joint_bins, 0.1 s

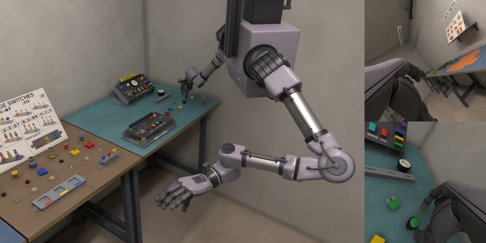R joints -45 60 68 14 -32 113, 130 -796 60, 0 -3 -100, 9 -100 3, 26, tips 15 18 124, 23 75 126, 5 44 74, -11 40 66, -27 37 60. L joints -38 49 136 141 53 -96, 378 374 228, 60 22 -77, -72 -26 -64, 96, tips 15 12 123, 26 -105 124, 5 -106 125, -16 -106 122, -40 -102 103. Torso joints 605. Base. Camera 487 1156 981, -15 -86 -49, -99 17 1

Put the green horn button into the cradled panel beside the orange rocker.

129 127 128 128 128 127 69 128 128 128 128 128 128 128 128 128 128 128 128 128 128 128 128 128 128 128 128 128 255 128 128 128 128 128 128 128 128 128 128 128 128 128 128 128 128 128 128 128
